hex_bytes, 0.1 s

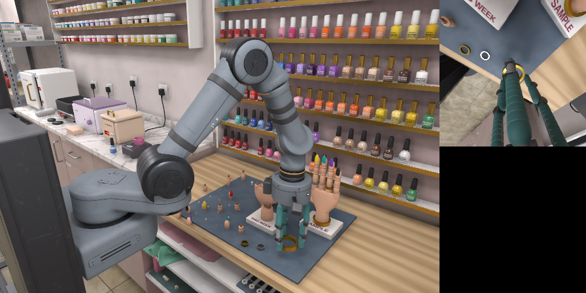R 178 552 693, 1 100 0, 78 -1 63, 55. Base. Camera 620, -1 36 93, 100 2 0

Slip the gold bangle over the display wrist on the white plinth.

90286C75B80E7FE9B8A0C800800800
